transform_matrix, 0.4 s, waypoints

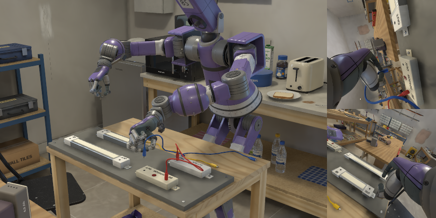R 582 -174 186, 5 24 -97, 97 20 10, 12, tips 17 28 106, 17 66 108, 7 43 74, -10 40 66. L 733 274 117, 45 79 -42, -87 49 -1, 1, tips 17 -34 107, 19 -55 108, 7 -45 63, -10 -43 55. Base. Camera 1578 1277 689, -65 -70 -31, -73 69 -1
right matrix: -0.219 0.975 0.050 0.582 0.950 0.201 0.240 -0.174 0.224 0.099 -0.970 0.186; gripper: 0.012; thumb: 0.017 0.028 0.106; index: 0.017 0.066 0.108; middle: 0.007 0.043 0.074; ring: -0.010 0.040 0.066
left matrix: -0.203 -0.870 0.449 0.733 -0.372 0.493 0.787 0.274 -0.906 -0.007 -0.424 0.117; gripper: 0.001; thumb: 0.017 -0.034 0.107; index: 0.019 -0.055 0.108; middle: 0.007 -0.045 0.063; ring: -0.010 -0.043 0.055
base: 0.000 0.000 0.000

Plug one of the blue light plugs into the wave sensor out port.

right matrix: -0.217 0.975 0.050 0.582 0.950 0.199 0.239 -0.174 0.223 0.100 -0.970 0.186; gripper: 0.013; thumb: 0.017 0.027 0.106
left matrix: -0.154 -0.870 0.468 0.733 -0.277 0.492 0.825 0.272 -0.948 -0.002 -0.317 0.079; gripper: 0.000; thumb: 0.017 -0.039 0.105; index: 0.020 -0.050 0.105
